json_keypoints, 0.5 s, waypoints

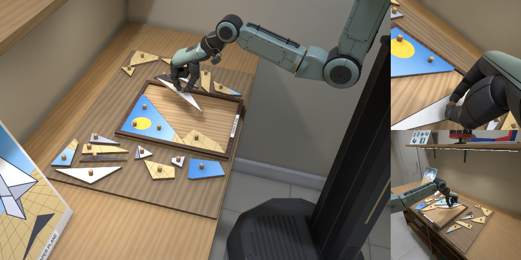R 516 -178 92, 0 0 -100, 94 -34 0, 0, tips 19 42 149, 22 69 150, 8 53 80, -14 50 72. Base. Camera 624 994 895, -11 -76 -64, -99 7 8
{"arm": {"points": [516.7, -177.3, 212.4, 506.9, -174.2, 92.4, 525.7, -181.1, 92.4], "thumb": [19.5, 42.0, 148.9], "index": [21.6, 69.0, 150.3], "middle": [8.4, 52.9, 80.2], "ring": [-13.6, 49.6, 71.6]}, "base": [0.0, 0.0, 0.000]}

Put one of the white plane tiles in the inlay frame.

{"arm": {"points": [559.6, -114.2, 212.8, 550.8, -109.6, 92.8, 568.6, -119.5, 92.8], "thumb": [20.3, 47.9, 147.5], "index": [22.5, 62.7, 148.5], "middle": [8.4, 52.9, 80.0], "ring": [-13.6, 49.7, 71.5]}}
